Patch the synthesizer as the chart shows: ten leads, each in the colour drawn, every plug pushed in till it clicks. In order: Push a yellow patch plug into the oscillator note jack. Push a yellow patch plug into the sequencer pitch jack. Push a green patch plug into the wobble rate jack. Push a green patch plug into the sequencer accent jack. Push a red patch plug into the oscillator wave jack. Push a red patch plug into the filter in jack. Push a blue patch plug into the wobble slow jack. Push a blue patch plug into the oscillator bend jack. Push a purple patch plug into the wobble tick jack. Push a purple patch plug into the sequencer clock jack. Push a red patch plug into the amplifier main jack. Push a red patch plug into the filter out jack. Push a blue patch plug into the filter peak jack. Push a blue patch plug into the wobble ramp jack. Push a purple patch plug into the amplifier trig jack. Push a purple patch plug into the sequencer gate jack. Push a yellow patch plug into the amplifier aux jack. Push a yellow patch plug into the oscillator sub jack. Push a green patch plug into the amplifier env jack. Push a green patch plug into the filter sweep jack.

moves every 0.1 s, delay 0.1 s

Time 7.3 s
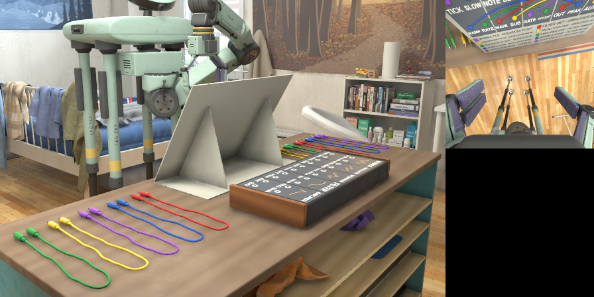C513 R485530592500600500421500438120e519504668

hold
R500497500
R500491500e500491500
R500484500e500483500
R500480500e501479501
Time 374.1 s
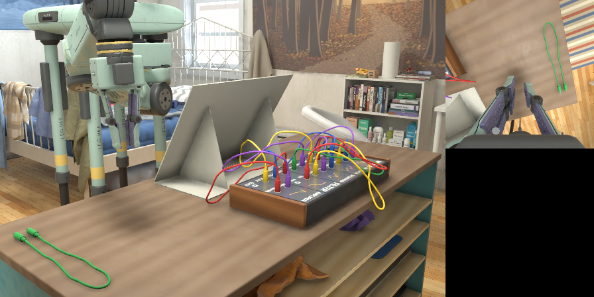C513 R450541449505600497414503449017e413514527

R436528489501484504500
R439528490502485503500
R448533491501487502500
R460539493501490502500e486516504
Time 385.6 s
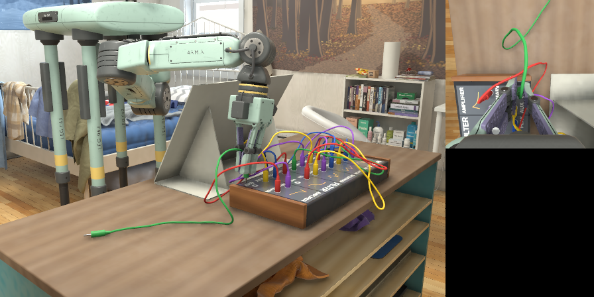C513 R511562481489598487425500566010e435510524

R513501503
R509500502
R504500501
hold
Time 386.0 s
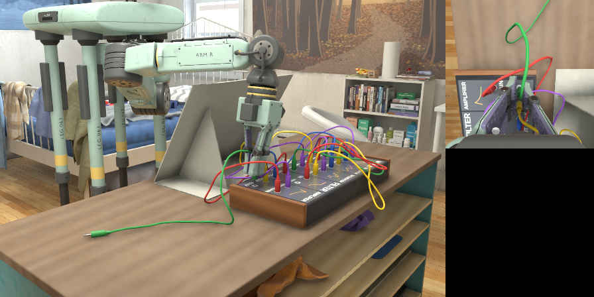C513 R516563482488598487425500567010e439511524

hold
Re500492503
Re501481508
Re503473511
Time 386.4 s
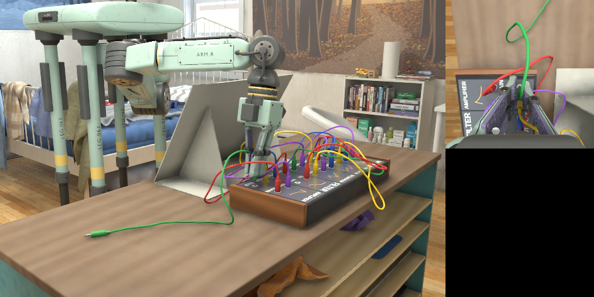C513 R516563482488598487425500567010e440510524

Re504472513
Re506473514
Re505479512
hold
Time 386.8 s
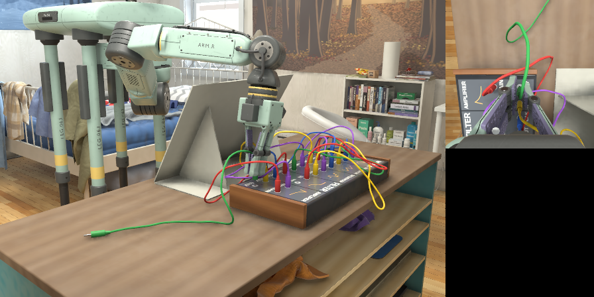C513 R516563482488598487425500566010e442499529

hold
hold
hold
R500503500
R500505499
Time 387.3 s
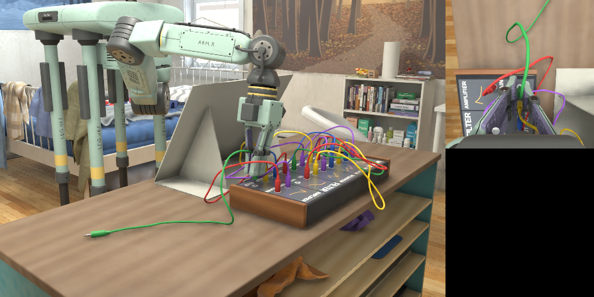C513 R516563482488598487425500566010e442496531

R500507499
R500508500
R500508500
R500508500
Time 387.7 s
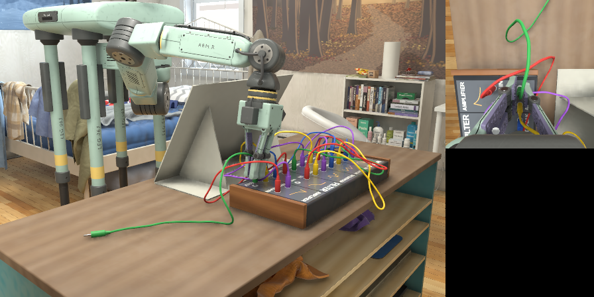C513 R516565482488598486425500566010e442497530

R500508500
R500509500
R500510500501500500500
R500511500
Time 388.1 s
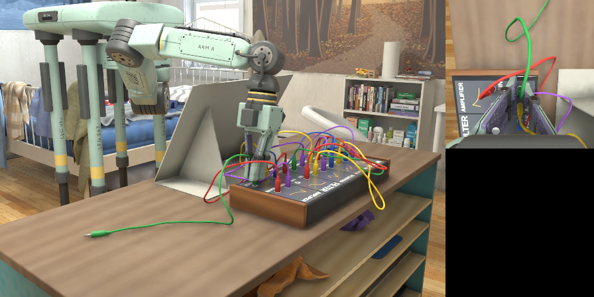C513 R516566482489598486425501566010e442498530

R500511500
R500509500
R500510500
R500511500
hold
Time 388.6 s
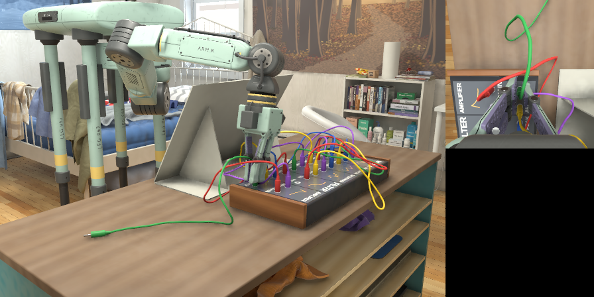C513 R516567482489598486425501566010e442499529

hold
R500504500
R500506500501500500531e498507496
Re498507496
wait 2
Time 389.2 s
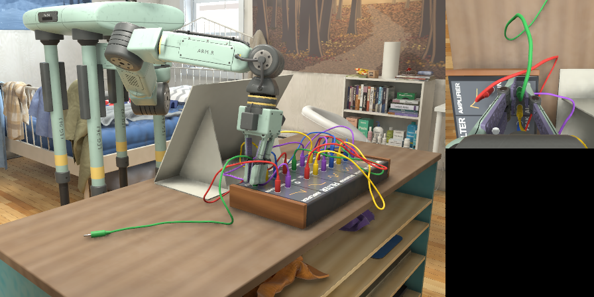C513 R516568482489599487425500566015e441500528

hold
hold
hold
hold
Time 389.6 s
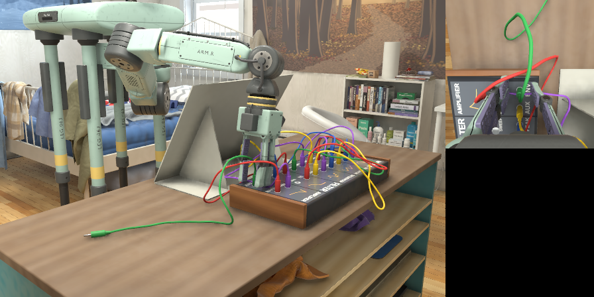C513 R516568482489599487425500566041e441500528

R499500499
R497492496e497504498
R494481493e495507496
R496464494e497508496
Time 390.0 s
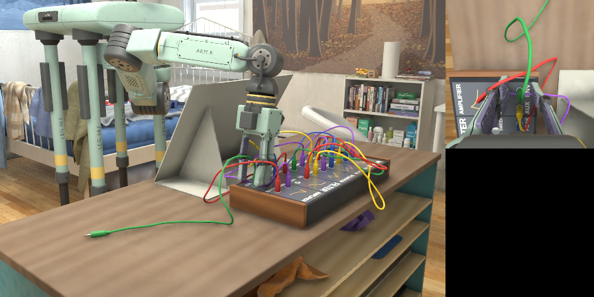C513 R515566481489599487425500566041e441501528

R499451498e502506497
R501446501
R501447501
R502457502
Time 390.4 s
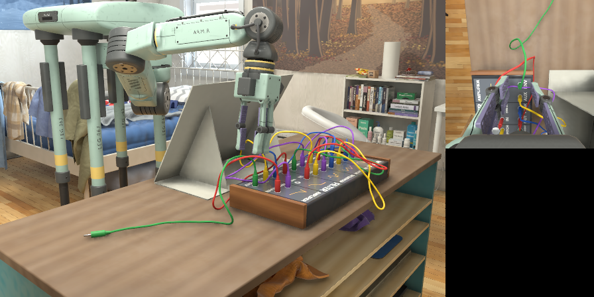C513 R514547480489599487425500566041e441502527

R502469502
R502484501
hold
hold
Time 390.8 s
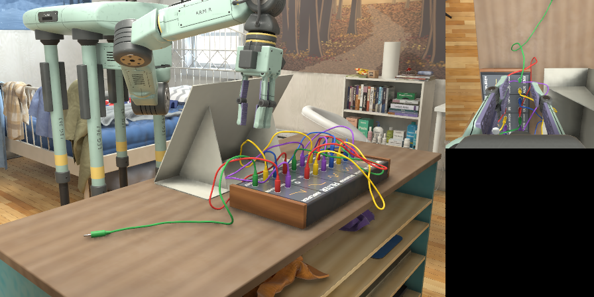C513 R515536480489599487425500566041e444498530

hold
R500500500
R500499500500499500500
R500494500501495497500
R500489499503490493476
R496483497505482489500
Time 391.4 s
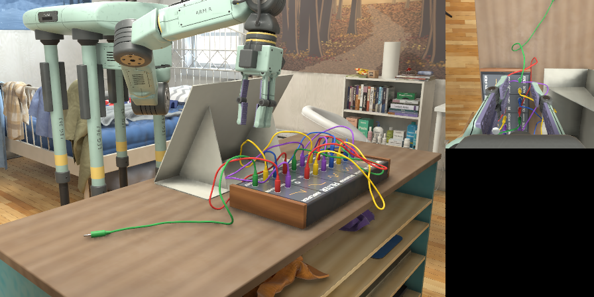C513 R515535480490599487424501564041e444498530

R492482494505476487500e478504498
R481486488503470491500e477505498
R471492483500465496500e479507497
R464498478498463500500e480509497
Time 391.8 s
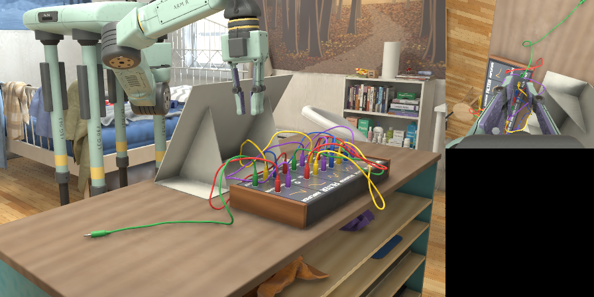C513 R511528478508599493408510538019e436499529

R461502476497462502500e481509498
R461506477496463503500e482509498
R460510478496462503500e481510498
R461513480497462503500e482512498
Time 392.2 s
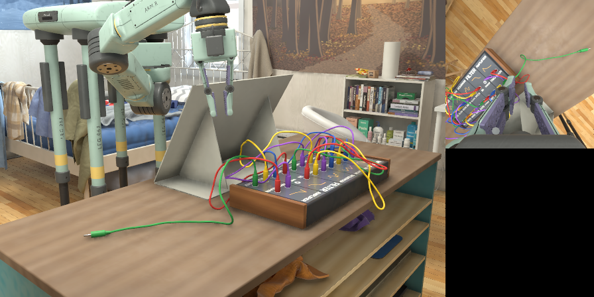C513 R496529469510599494401509486017e428503528

R462516481497462503500e482513498
R462520483498462504500e483514498
R462523484499462504500e484515498
R463525485500462504500e487515498
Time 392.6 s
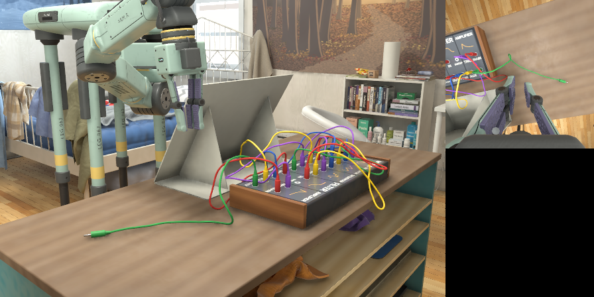C513 R480535461509599496422504437017e420508527

R463526485500462503500e486514500
R463526485499462503500e487514499
R463525485499462503500e488515499
R463526485499462504500e490514498
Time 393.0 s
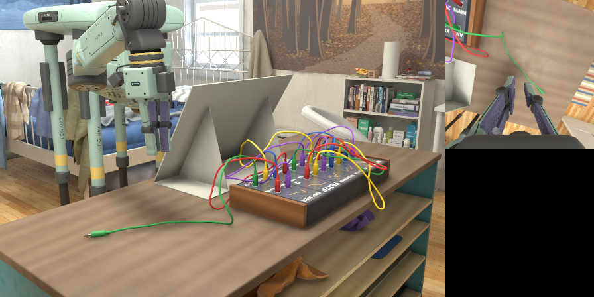C513 R465545455506600500465502407017e415514527

R464528485500464504500e491513500
R468535487500468503500
R476539490500474502500
R486536495499483502500
